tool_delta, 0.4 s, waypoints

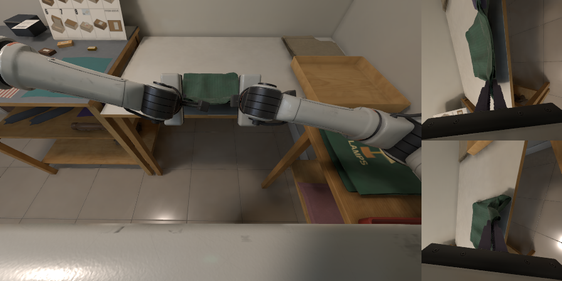R 100 372 426, 0 64 77, 0 77 -64, 5. L -101 373 430, 0 64 77, 0 77 -64, 8. Base. Head 0 56. Camera 1253, 0 83 56, 100 0 0

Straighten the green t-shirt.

R500466472500500500497 L500467473500500500499 E500500
